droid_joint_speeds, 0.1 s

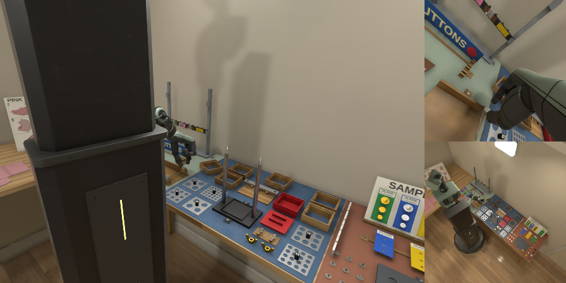R joints 70 -8 100 -23 -60 18, 165 -428 67, -21 -1 -98, 5 -100 0, 9, tips 20 36 149, 21 76 150, 7 53 89, -13 49 79. Torso joints 777. Base. Camera -619 157 552, 67 -65 -36, -68 -73 4

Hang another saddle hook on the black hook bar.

[0.01, 0.03, -0.24, -0.05, 0.16, 0.09, 0.93, 0.000, 0.000, 0.000, 0.000, 0.000, 0.000, 0.000, 0.000, 0.000, 0.000, 0.000, 0.000, 0.000, 0.000, 0.000, 0.00]
